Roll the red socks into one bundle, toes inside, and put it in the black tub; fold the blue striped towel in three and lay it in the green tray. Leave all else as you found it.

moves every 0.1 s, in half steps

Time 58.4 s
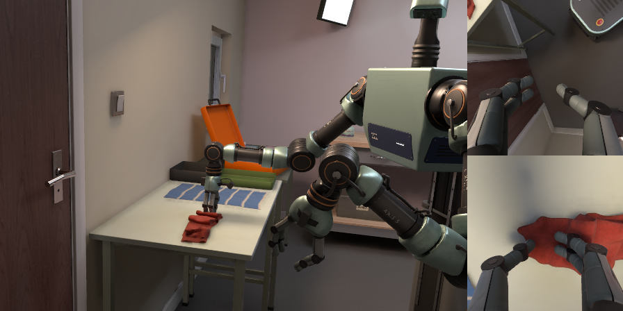C511 R485631634500600499473499404029t500476645i512523647m488522645e564569624 L533594461471591529573540445036t500527645i512474646m488474647e617582437

R504508502502500500500
hold
Rm500502502
Ri500501500
Rt500504500i500495500m500498502
R502508500m500497501
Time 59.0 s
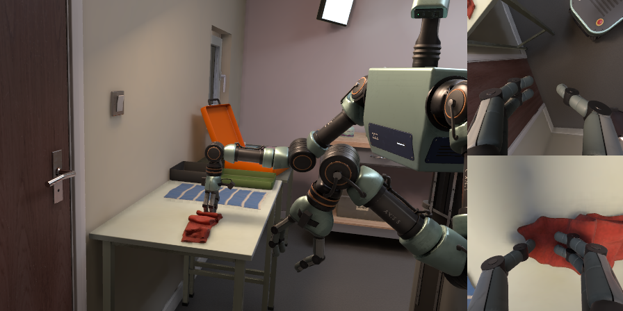C511 R485631634499600499473499404028t500477645i512522647m488521646e564569624 L533594461471591529573540445036t500527645i512474646m488474647e617582437

R502508496t500504500i500495500m500497501
R502508496t500504500i500495500m500497501
R502508496t500504500i500495500m500497501
R502508496t500504500i500495500m500498501
R502508494t500504500i500495500m500498501
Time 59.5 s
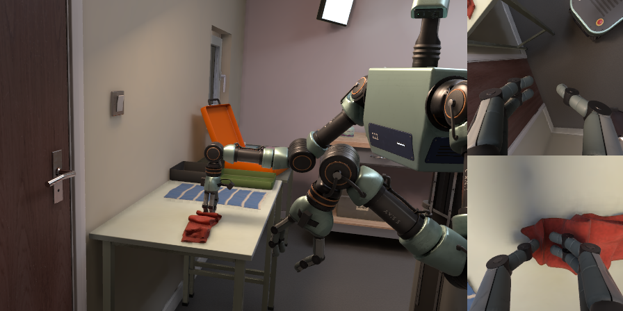C511 R485631633499600500473499404014t500483645i512514646m488515645e564569623 L533594461471591529573540445036t500527645i512474646m488474647e617582437

R502508494t500504500i500496500m500498501
R502506494t500504500i500496500m500498501
R502506494t500504500i500496500
R502506494t500504501i500496501m500499502
Rt500504501i500496501m500499502
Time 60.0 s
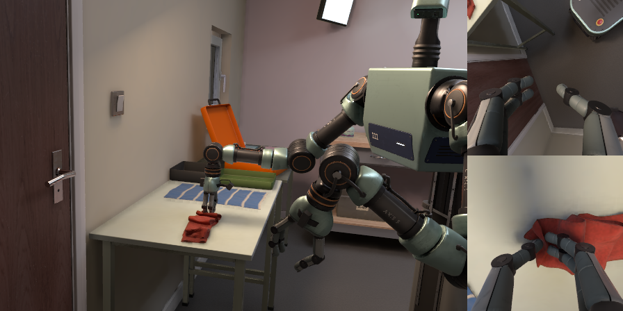C511 R484631632500600500473500404002t500489645i512508646m488509645e563570622 L533594461471591529573540445036t500527645i512474646m488474647e617582437

Rt500505500i500496500m500499502
Rt500506500i500495500m500498502
R504500498t500502500i500494500m500497501
R501472492t500501499i500496499m500496500
R499444484502500498500i500499499m500495500
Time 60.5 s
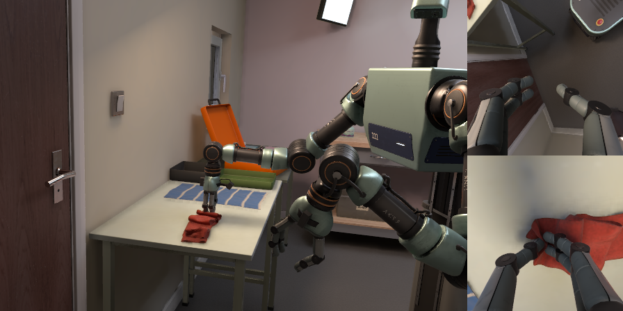C511 R484630631500600500473500404000t500490647i512505648m488506647e563570622 L533594461471591529573540445036t500527645i512474646m488474647e617582437

R496428474506500498500m500495500
R495432460512498497500t500505498i500495498m500498499
R490446445520498495500t500518491i500485493m500490494
R483462431527498492500t500529483i500477487m500481488
R481486425531498492500t500534477i500472483m500476485
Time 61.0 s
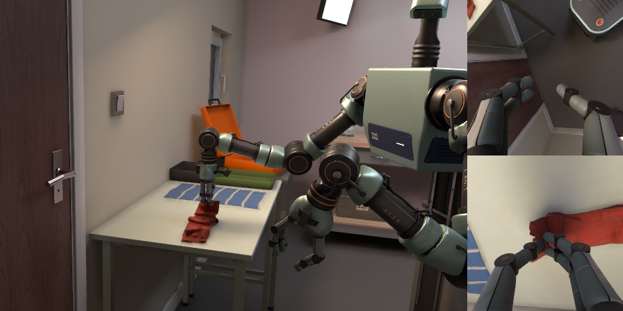C511 R482615620504599513475514404000t500491646i512504647m488503646e558570612 L533594461471591529574540445036t500527645i512474646m488474647e617582437

R482506423531498492500t500533478i500473484m500477486
R485528431529498492500
R488542441528498494500
R490556451526496494500
R491554461520498497500
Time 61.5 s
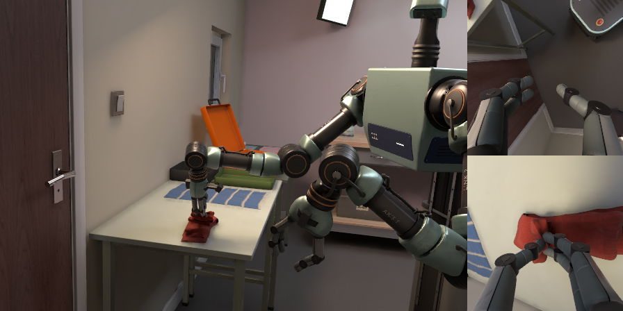C511 R477622604510592538478539411000t500492645i512504647m488503646e551567589 L533594461471591529573540445036t500527645i512474646m488474647e617582437

R496532478
R500510494504500500500
hold
hold
hold
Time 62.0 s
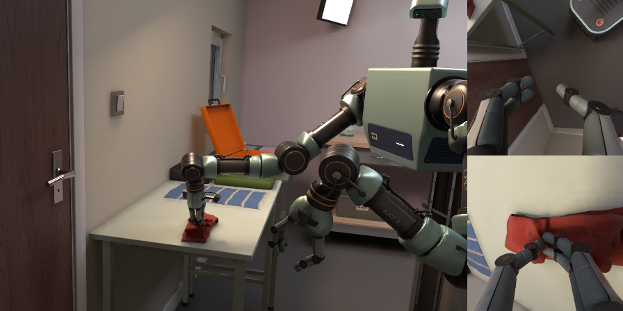C511 R477627601511590543479544413000t500492645i512504647m488503646e549564585 L533594461471591529573540445036t500527645i512474646m488474647e617582437

R501498490t500530480i500474485m500479487
R499498480t500517489i500488492m500491494
R498496474t500495497i500508498m500511499
R498490476498500502500t500483500i500520500m500521501
R499458484488506505500t500480502i500522501m500523502
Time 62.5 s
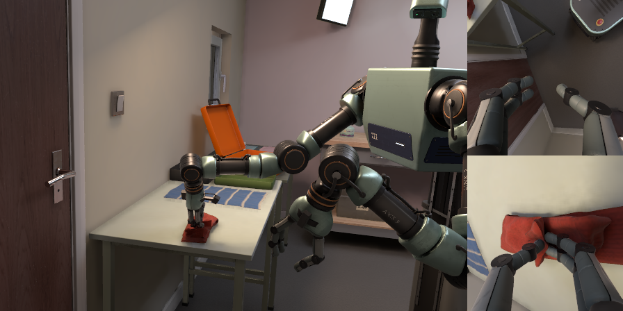C511 R476626596510590542479544412006t500488643i512511645m488511645e548563583 L533594461471591529574540445036t500527645i512474646m488474647e617582437

R502428500477514510500t500484502m500516502
R509432537469520512500t500494500i500506500m500506500
R517462573465522515500t500499500m500501500
R523486593465522513500
R523494599467522512500
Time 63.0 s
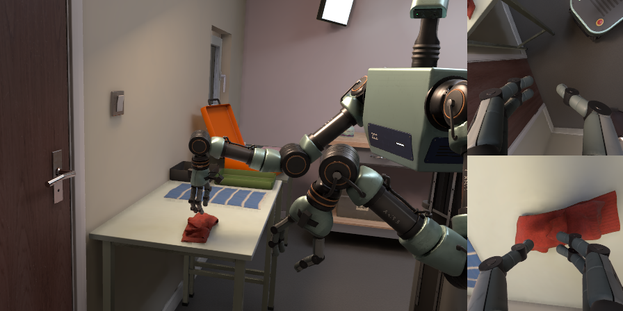C511 R477615604505598520463520409035t500473645i512526647m488525647e554569600 L533594461471591529573540445036t500527645i512474646m488474647e617582437

R523498599467522512500
R523498593469520512500
R514496559478512508500
hold
R502498498
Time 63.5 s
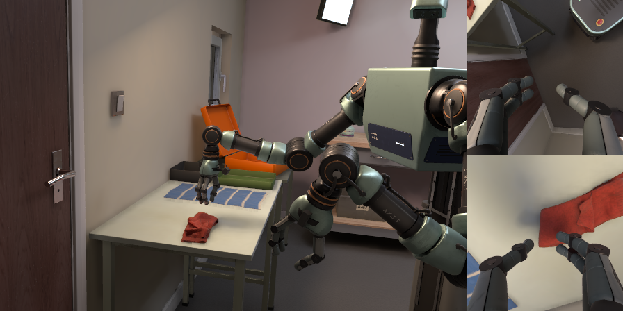C511 R482614624498600495449495414035t500473645i512525647m488525647e561568622 L533594462471591529573540445036t500527645i512474646m488474647e617582437

hold
R502506498500502502500
R502538496498506502500
R504572494494510504500
R501578492494512504500
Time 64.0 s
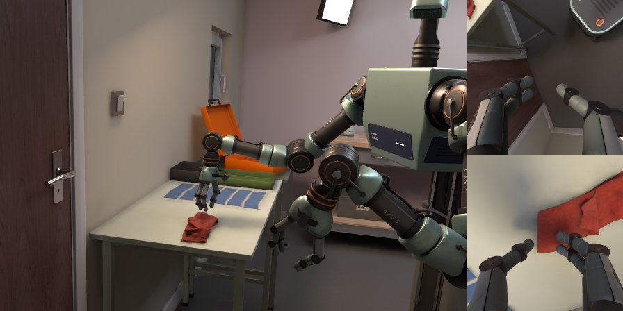C511 R481622623496600494446493416035t500473645i512525647m488525647e563570621 L533594461471591529573540445036t500527645i512474646m488474647e617582437

R501564492496510504500
R502536494498506502500
hold
hold
Ri500502501
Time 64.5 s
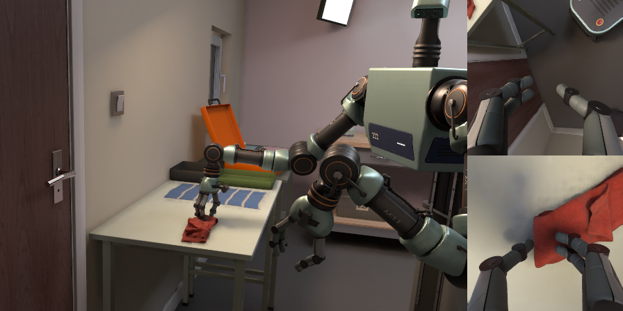C511 R481630622493599492442489419033t500473645i512524646m488524646e564571620 L533594461471591529573540445036t500527645i512474646m488474647e617582437

Rm500502501
R502508500t500505500i500497501m500497501
R502508496
R500506496t500505500i500497501m500497501
R500508496t500505500i500497501m500497501
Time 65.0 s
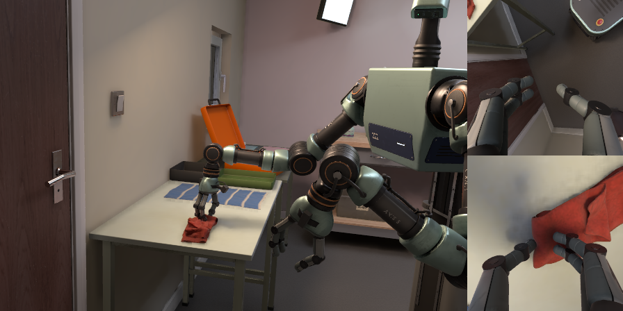C511 R481630621493599492442489419026t500477645i512520646m488520646e564571619 L533594461471591529573540445036t500527645i512474646m488474647e617582437

R500508496t500505500i500497501m500497501
R502508496t500505500i500497501m500497501
R502508496t500505500i500497501m500497501
R500508496t500505500i500497501m500497501
R500508496t500506500i500497501m500497501
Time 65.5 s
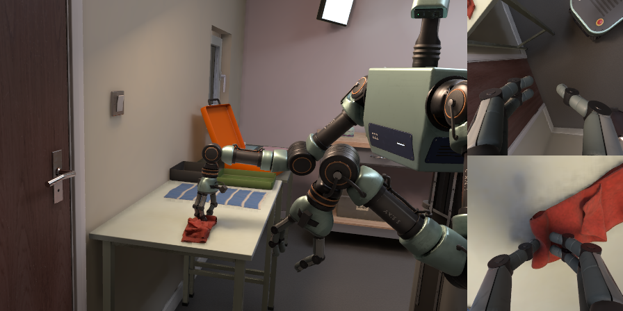C511 R480630620493599492442489419013t500484646i512514646m488514646e563571618 L533594461471591529573540445036t500527645i512474646m488474647e617582437

R502508496t500506500i500497501m500497501
R502508496t500507499i500497501m500497501
R500510494t500503499i500497501m500497501
Ri500496501m500496501
R502510496i500496501m500496501
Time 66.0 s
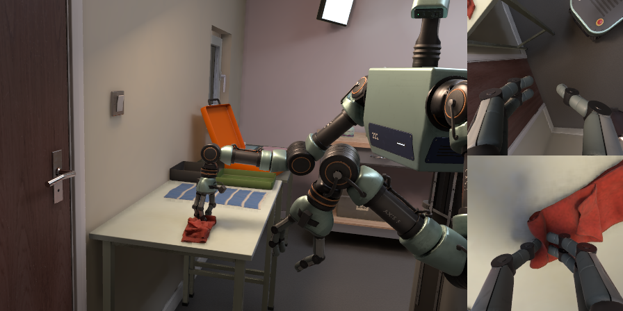C511 R479629618493599492442490419007t500485647i512509646m488509646e562571617 L533594461471591529573540445036t500527645i512474646m488474647e617582437

Ri500496500m500496500
Ri500495500m500495500
R504492496504496496500i500499500m500499500
R503460490510488493500t500517493i500491496m500491496
R498440476515478491500t500529485i500481490m500481490
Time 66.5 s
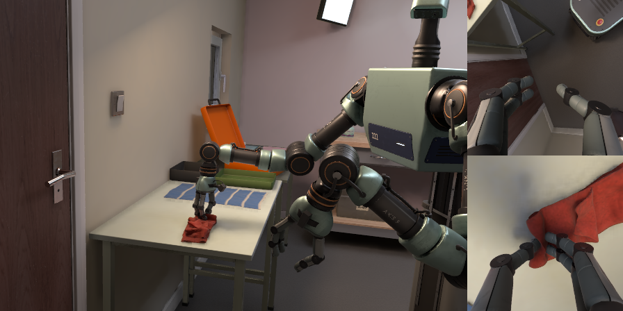C511 R479626617496600495445493417004t500486646i512507647m488507647e561571616 L533594461471591529574540445036t500527645i512474646m488474647e617582437

R497436460523466488500t500535478i500475485m500475485
R496448450531458486500i500476486m500476486
R496460444535454485500
R496476444535454489500t500533479
R498494446536454493500
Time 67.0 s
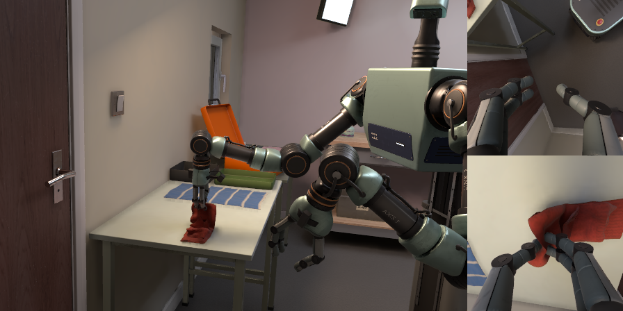C511 R477615606504598521478521405001t500488646i512506646m488506646e554569598 L533594461471591529574540445036t500527645i512474646m488474647e617582437

R498510446536456495500
R498522444536454495500
R498536444538456493500
R498554448537460491500
R499552460531468492500
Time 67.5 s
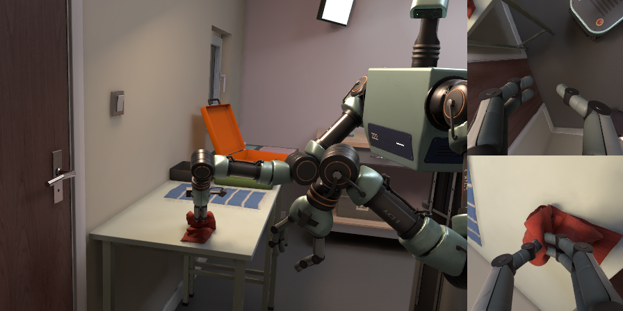C511 R476623592495586551517551416001t500488646i512505645m488506646e557571577 L533594461471591529574540445036t500527645i512474646m488474647e617582437

R501528482
hold
R502498504500500502500
hold
hold
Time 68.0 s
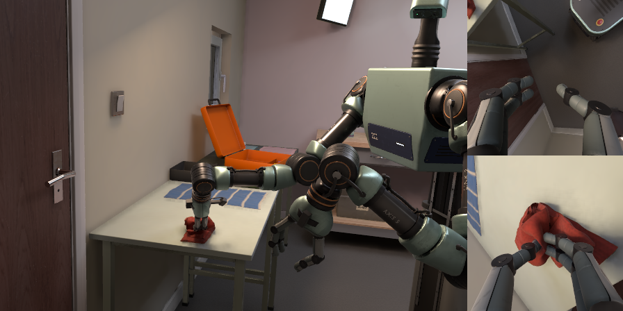C511 R476626590493582557523557421000t500488646i512505645m488506646e558571574 L533594461471591529573540445036t500527645i512474646m488474647e617582437

hold
R502494502
R502486502496502500500t500526485i500484492m500483491
R500464502480512501500t500508494i500501498m500500497
R500444504464524503500t500492499i500515501m500514501
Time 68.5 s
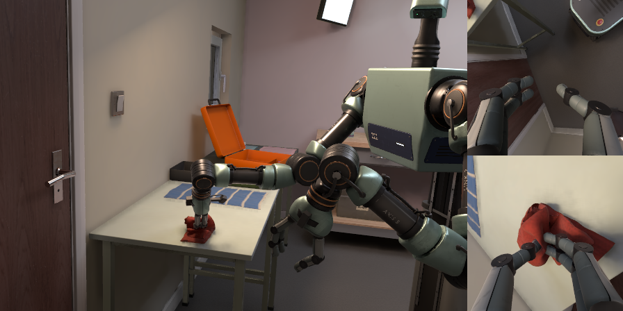C511 R476623589494585552520552417001t500488645i512506645m488507645e557571575 L533594461471591529574540445036t500527645i512474646m488474647e617582437

R502450524456530505500t500488500i500518501m500517501
R507472546454530505500t500486502i500517502m500517502
R510488559454530503500t500492501i500508501m500508501
R511492565454530503500t500498500i500502500m500502500
R511494565454530503500
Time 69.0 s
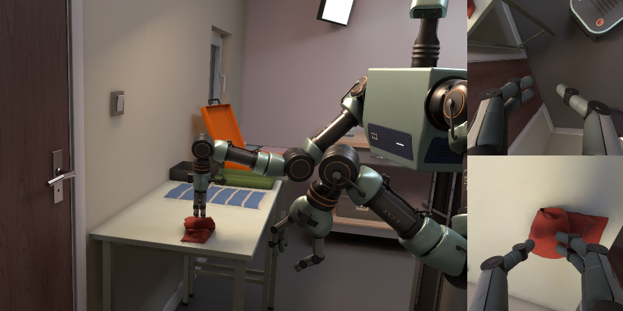C511 R477616597500598520497520402032t500475646i512524647m488524647e556571596 L533594461471591529573540445036t500527645i512474646m488474647e617582437

R510494559456528503500t500501500
R507494538470518502500
R505496514
hold
hold
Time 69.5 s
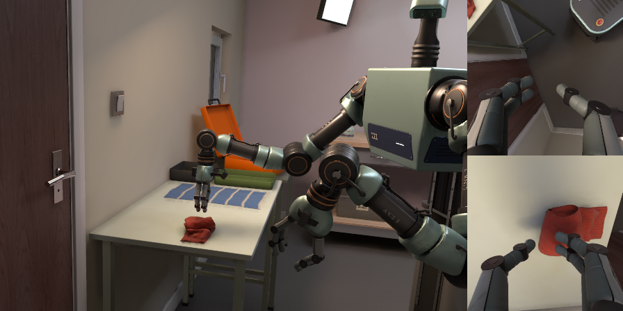C511 R478616607499600495481495402031t500476645i512523646m488523647e558570610 L533594461471591529574540445036t500527645i512474646m488474647e617582437

hold
hold
hold
R500498500
R500498500
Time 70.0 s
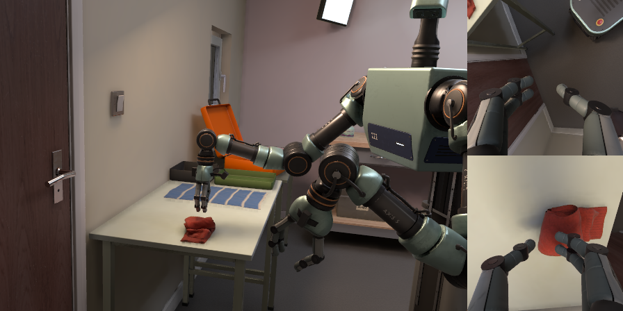C511 R478616607499600495481495402031t500476645i512523646m488523647e558570610 L533594461471591529573540445036t500527645i512474646m488474647e617582437

hold
hold
R502536496496518502500
R501570492494532502500
R503580490492536503500
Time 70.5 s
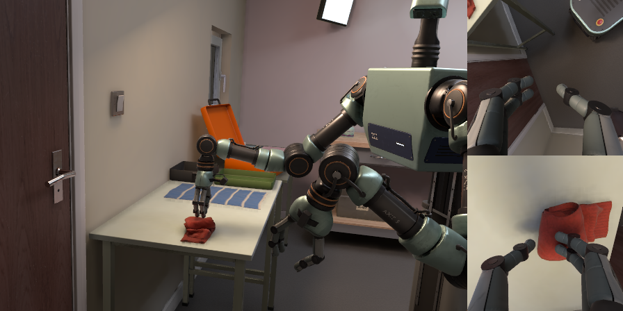C511 R478623606498600494471493405031t500476645i512523646m488523647e559571609 L533594461471591529573540445036t500527645i512474646m488474647e617582437

R501560492494528502500
R504534496496516502500
R504518500500506500500
Ri500503502
Ri500504503m500502502
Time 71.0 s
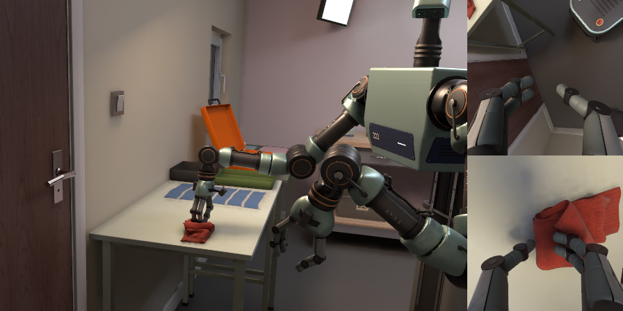C511 R478629605495599491458489410028t500476645i512520645m488521645e560572609 L534594461471591529573540445036t500527645i512474646m488474647e617582437

Rm500503502
Ri500506504
R504514502t500505500i500500502m500498501
R502512498i500498502m500497501
R500512496t500505500i500498501m500497501
R502512496t500505500i500498502m500497501
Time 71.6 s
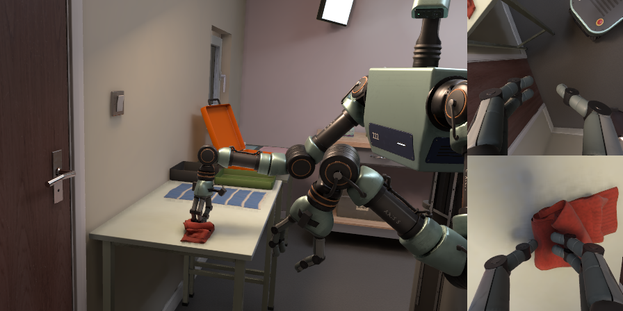C511 R477629604495599490458489410019t500480645i512516645m488517646e560572608 L533594461471591529573540445036t500527645i512474646m488474647e617582437

R502512498t500505500i500499502m500497501
R502512498t500505500i500499502m500497501
R502512498t500505500i500499502m500497501
R502512496t500505500i500499502m500497501
R500512496t500506500i500499502m500497501
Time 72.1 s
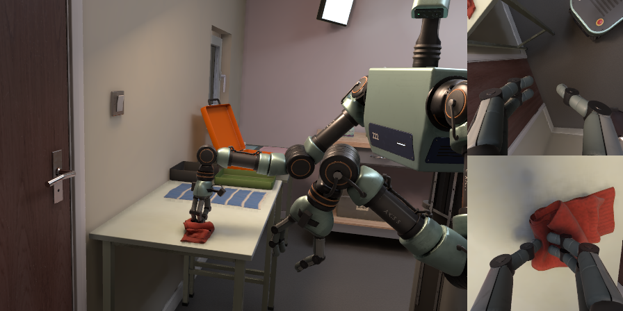C511 R477628603495599491458489410008t500486646i512510645m488511646e559572607 L533594461471591529573540445036t500527645i512474646m488474647e617582437

R500514496t500506500i500499502m500497501
R502514496t500507499i500499502m500497501
R502514494t500502499i500499502m500497501
Ri500499502m500496501
Ri500498501m500496500
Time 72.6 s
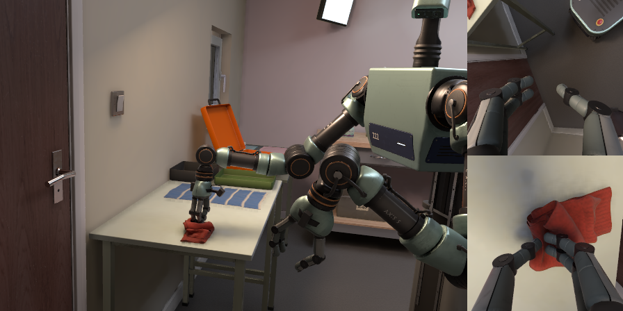C511 R476628601495599491458490410003t500486647i512505645m488506646e558572606 L533594461471591529573540445036t500527645i512474646m488474647e617582437

Rm500496500
R504514500i500499501m500496500
R504504498502498498500t500508497i500501501m500498499
R503478492508494495500t500521490i500492496m500489494
R501454480514486493500t500532482i500483491m500481489
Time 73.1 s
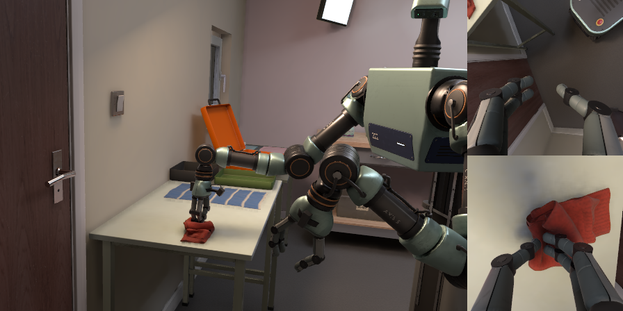C511 R476627601496600493459492409000t500487646i512504645m488504646e558572605 L533594461471591529574540445036t500527645i512474646m488474647e617582437

R499440464522478492500t500535478i500478488m500477486
R501442454529472492500t500532479
R500454446535468491500i500479488
R498468442537464491500
R498490440538464493500
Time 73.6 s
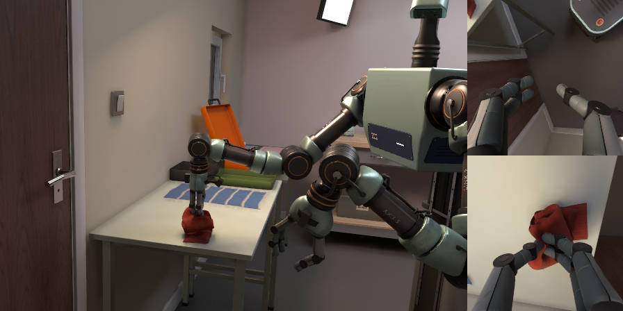C511 R476615589502598519484519403000t500490645i512503645m488504645e553569588 L533594461471591529573540445036t500527645i512474646m488474647e617582437

R500508440538464495500
R499522438536464495500
R500532442532466496500
R500546448524468492500
R499548460515476491500
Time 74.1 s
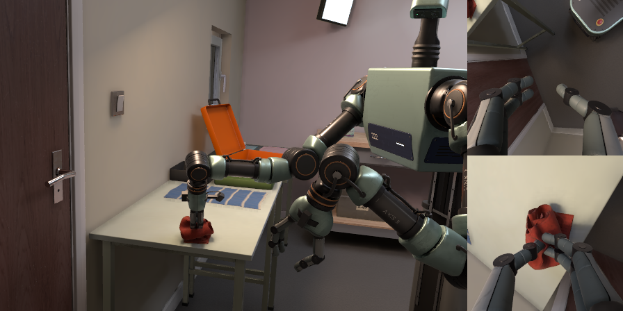C511 R475622575497589546514546412000t500491645i512503645m488503645e553565569 L533594461471591529573540445036t500527645i512474646m488474647e617582437

R501530480508488493500
hold
R502500502
hold
hold
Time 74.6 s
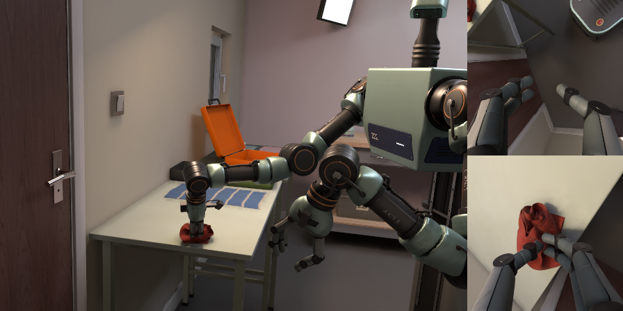C511 R475625572497587549520548415000t500491645i512503645m488503645e551562567 L533594461471591529573540445036t500527645i512474646m488474647e617582437

hold
R502494506498500502500
R503484508494500502500t500525484i500485491m500483490
R503458510478510502500t500508494i500501498m500499497
R503438516460522503500t500490500i500516502m500515501
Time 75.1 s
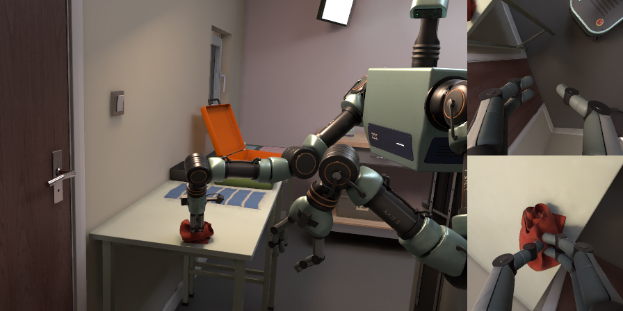C511 R475620573498592540516540409000t500491644i512505644m488505644e553564569 L533594461471591529574540445036t500527645i512474646m488474647e617582437

R503448544450530506500t500485501i500519503m500519502
R507474572448532504500t500483502i500520502m500520502
R511490589446532504500t500491501i500510501m500510501
R510492583450528504500t500497500i500503500m500503500
R508494554468518502500t500501500i500499500
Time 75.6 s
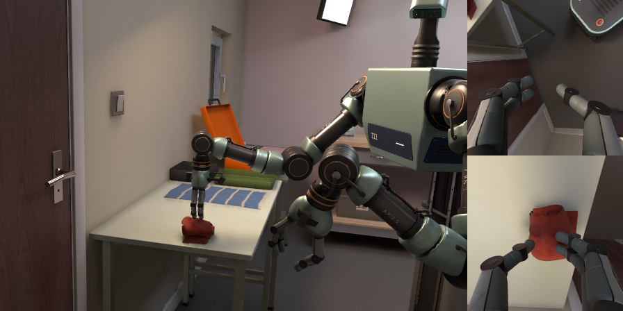C511 R476615590499600497489497401032t500475645i512524647m488524647e555570594 L533594461471591529573540445036t500527645i512474646m488474647e617582437

R503494520t500501500
hold
hold
hold
R502500502
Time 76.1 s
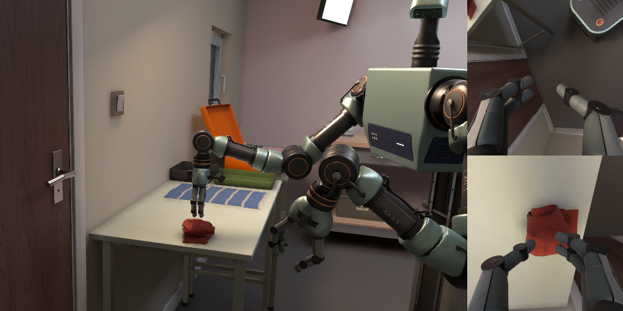C511 R476614590499600495488495401030t500476645i512523646m488524647e555570598 L533594461471591529574540445036t500527645i512474646m488474647e617582437

hold
R502500502
hold
hold
hold
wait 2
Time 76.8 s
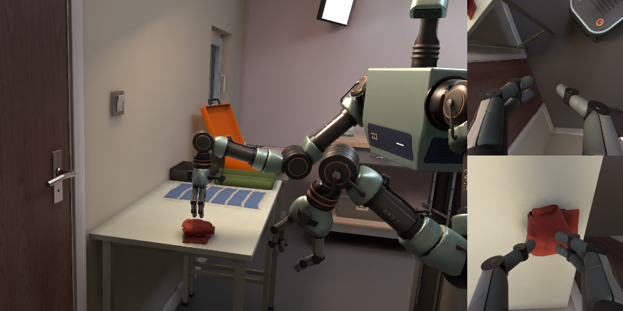C511 R476615590499600495488495401030t500476645i512523646m488524647e555570598 L533594461471591529574540445036t500527645i512474646m488474647e617582437

hold
hold
R509538513496508500500t500498500i500502500m500501500
R514574525494514500500
R516584529492516501500
R510560523494512502500m500501500
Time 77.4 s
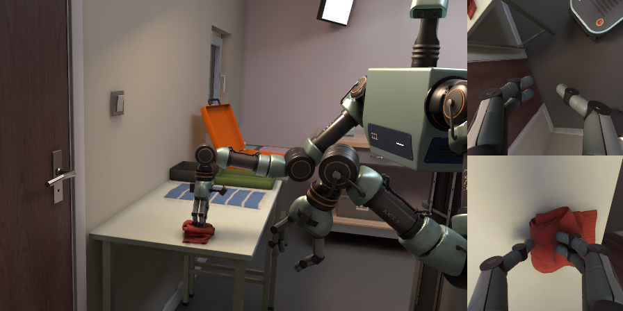C511 R478628594498600491480490403034t500474645i512525646m488525647e559573602 L533594461471591529574540445036t500527645i512474646m488474647e617582437

R507534514
R507518508500502500500
hold
Rt500504499i500498500m500498500
R504516506t500508498i500495499m500494499
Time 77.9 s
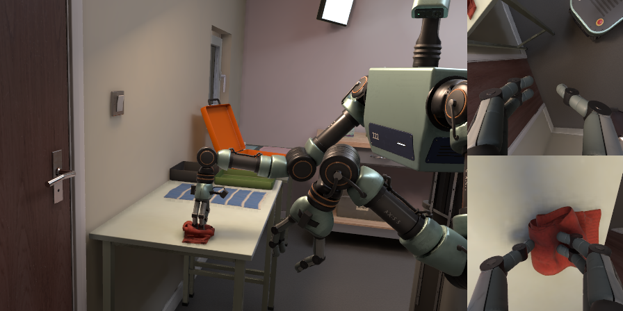C511 R478629595497599488479488403033t500476645i512526646m488526646e559573604 L533594461471591529573540445036t500527645i512474646m488474647e617582437

Rt500512496i500491498m500491498
Rt500510497
R504514504t500517493i500484496m500484496
R504510502t500524488i500478493m500477493
R504510500t500522489i500479494m500478493
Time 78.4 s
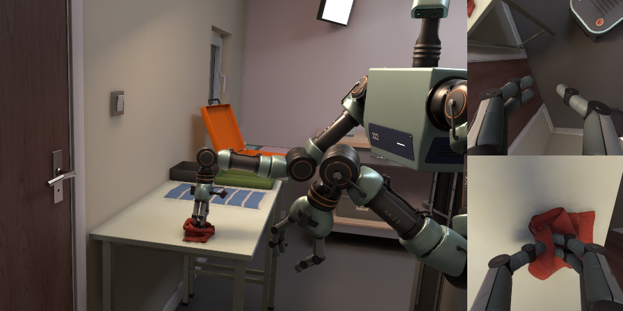C511 R478629594497599489479488403005t500493639i512515642m488515643e559573603 L533594461471591529573540445036t500527645i512474646m488474647e617582437

R504510500t500518491i500481494m500481493
R504510498m500481493
R504510498t500519489i500482493
R504512496i500482493m500481493
R504512496t500520489i500482493
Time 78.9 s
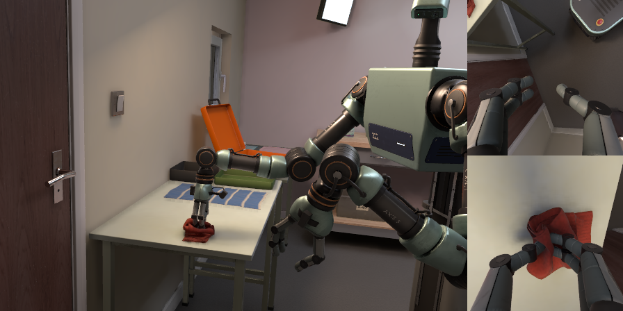C511 R478629593497599489478489403004t500492640i512513643m488513643e559573602 L533594461471591529573540445036t500527645i512474646m488474647e617582437

R504512494
R503512492i500482493
R503512492t500521488i500482493m500481492
R503512492
R503512492i500482492
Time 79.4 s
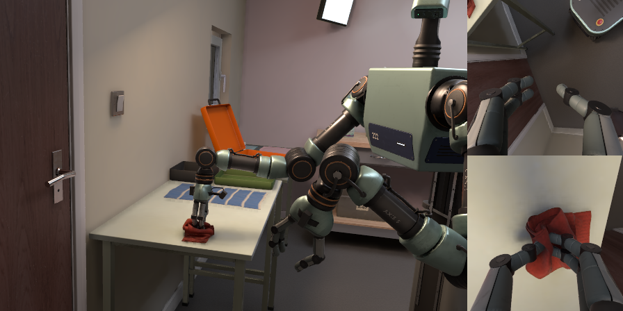C511 R478629592497599490478489403003t500492641i512512644m488512644e559573601 L533594461471591529573540445036t500527645i512474646m488474647e617582437

hold
R504512494t500522487
R504512496
R509510515
R515506543
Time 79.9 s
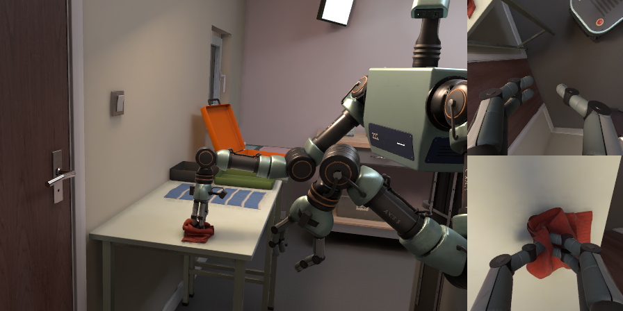C511 R478629593497599489478489403003t500492641i512512644m488512644e559573601 L533594461471591529573540445036t500527645i512474646m488474647e617582437

R518490551506500498500
R515468539510500497500i500481492
R507454508520496495500
R498448474531494492500m500481491
R494454444541492491500t500522487m500481492
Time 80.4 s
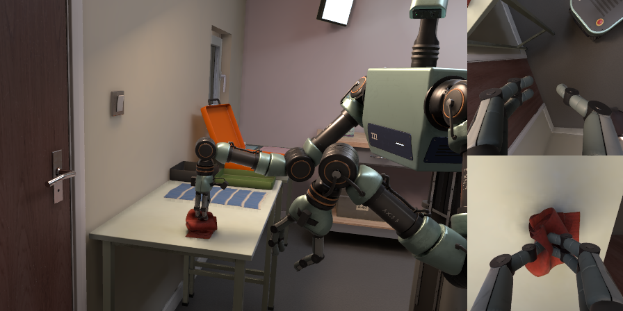C511 R479620597501600506481506402002t500492641i512511644m488511644e558573600 L533594461471591529574540445036t500527645i512474646m488474647e617582437

R491468434548492493500t500523487
R491488430550492492500i500482492
R493508432546492495500m500481491
R494526438530494504500t500524486i500481492
R494540448511494513500i500481491
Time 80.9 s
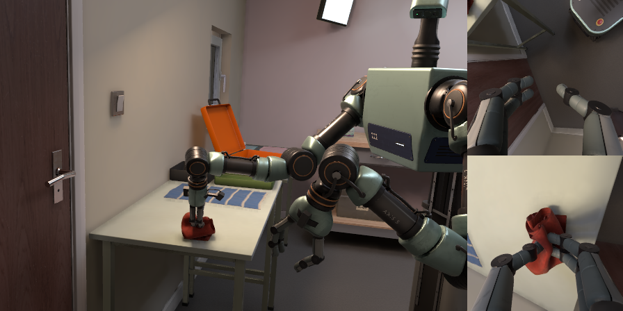C511 R477621581502592540487540409002t500492642i512510644m488510644e553567575 L533594461471591529574540445036t500527645i512474646m488474647e617582437

R498534468501496512500t500524485m500480491
Ri500481491
R502502498
Rt500525485
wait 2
R500498498t500524485
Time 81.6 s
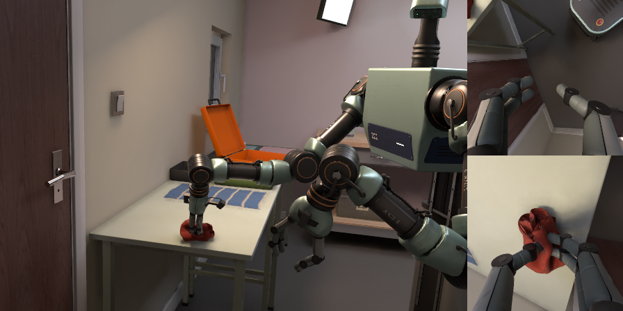C511 R476625577498592539487539409001t500492643i512510644m488510644e555568572 L533594461471591529574540445036t500527645i512474646m488474647e617582437

R500496494t500515491i500488495m500488494
R499496490t500496500i500503500m500503500
R501490490498500500500t500483503i500514502m500514502
R499464492492502501500t500481503i500516502m500516502
R500438498482502501500t500482503i500514502m500514502
